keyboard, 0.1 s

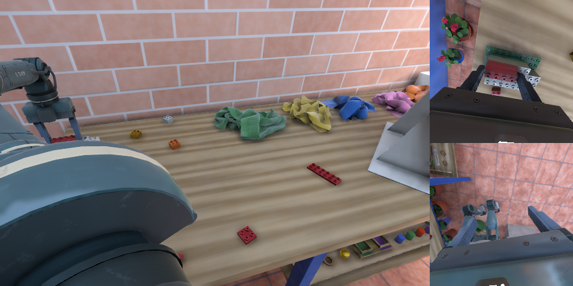R 420 167 -154, 0 100 0, 59 0 -81, 110. L -477 361 557, 0 100 0, 94 0 34, 71. Base. Head 54 34. Camera 445, 0 57 82, 100 0 0

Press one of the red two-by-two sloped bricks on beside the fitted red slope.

L> d7 r12 s2 e2 x40
